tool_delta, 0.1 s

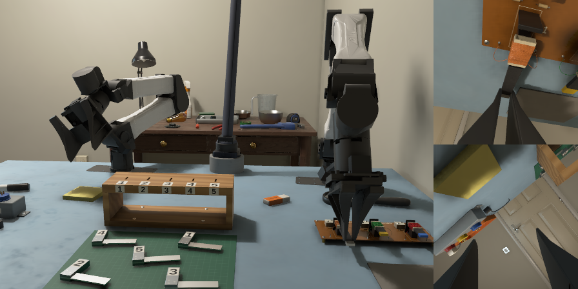R -318 220 963, -11 38 -92, 85 -44 -28, 75. L 219 283 638, -3 90 -43, 100 0 -7, 12. Camera 322, 0 20 98, 100 0 0

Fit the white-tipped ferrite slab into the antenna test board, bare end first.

L501501499501500500497
